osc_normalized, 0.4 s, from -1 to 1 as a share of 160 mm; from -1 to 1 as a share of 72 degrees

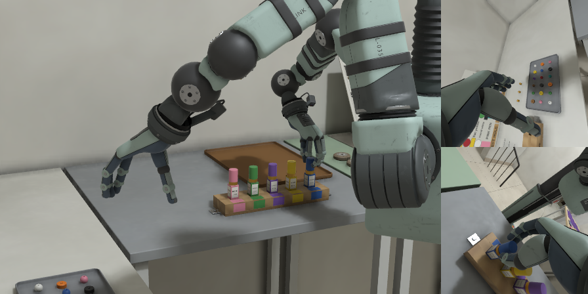R 368 -450 896, 0 -1 -100, -81 58 -1, 26, tips 13 20 104, 20 58 105, 5 59 105, -9 34 56. L 433 288 1053, 0 0 -100, -100 0 0, 81, tips 13 10 103, 18 -89 104, 3 -89 105, -11 -90 102. Base. Camera -79 1223 1444, 36 -89 -29, -92 -38 0

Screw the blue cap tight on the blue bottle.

[0.000, -0.002, 0.001, 0.002, 0.001, -0.010, 0.68, 0.000, 0.037, 0.000, -0.005, -0.039, 0.000, 0.000, -0.041, 0.000, 0.000, 0.000, 0.000, -0.003, -0.005, 0.002, 0.000, 0.000, 0.000, -1.00, 0.000, 0.000, 0.000, 0.000, 0.000, 0.000, 0.000, 0.000, 0.000, 0.000, 0.000, 0.000, 0.000, 0.000, 0.000]
